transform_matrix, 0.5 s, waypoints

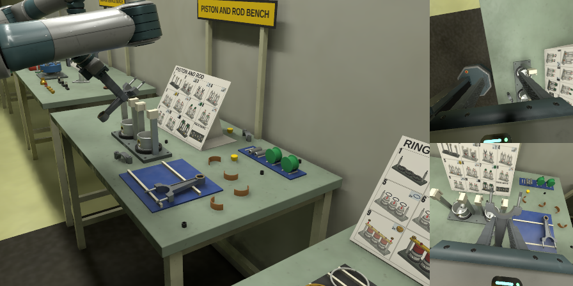R 541 61 258, 62 1 -79, 2 -100 0, 35. L 499 383 328, 0 -1 -100, 100 3 0, 100. Base. Camera 134 -1172 604, 50 78 -38, 84 -54 1
right matrix: 0.788 0.018 0.616 0.541 0.014 -1.000 0.010 0.061 0.616 0.001 -0.788 0.258; gripper: 0.035
left matrix: -0.028 1.000 0.000 0.499 1.000 0.028 -0.007 0.383 -0.007 0.000 -1.000 0.328; gripper: 0.100
base: 0.000 0.000 0.000

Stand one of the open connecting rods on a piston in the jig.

right matrix: 0.791 0.019 0.612 0.541 0.014 -1.000 0.014 0.059 0.612 -0.002 -0.791 0.259; gripper: 0.000
left matrix: -0.029 1.000 0.004 0.500 1.000 0.029 0.005 0.381 0.005 0.004 -1.000 0.328
base: 0.001 -0.002 0.001
